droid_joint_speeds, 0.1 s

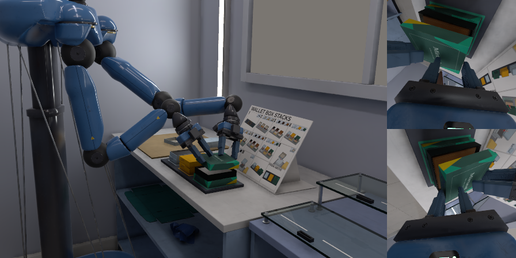R joints -13 1 125 -18 -92 67, 524 -184 122, 59 -19 -79, 73 54 41, 33. L joints -22 49 50 35 -93 -40, 614 -143 117, -16 -56 -82, 88 29 -37, 52. Torso joints 637. Base. Camera 415 -1492 513, 5 98 -21, 100 -5 1

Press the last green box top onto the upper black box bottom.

[0.00, -0.02, -0.04, 0.00, 0.06, 0.02, 0.66, 0.01, 0.00, -0.07, 0.02, 0.05, -0.02, 0.46, -0.001, 0.000, 0.000, 0.00]
